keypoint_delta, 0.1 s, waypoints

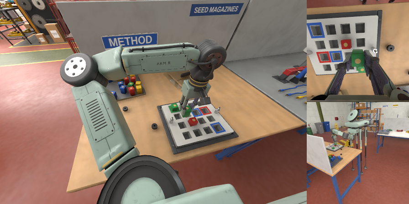R 156 371 298, -1 100 0, -98 -1 -18, 33. Base. Camera 498, 0 74 68, 100 0 0

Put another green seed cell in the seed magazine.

R569500470495500498509500502 B500501500
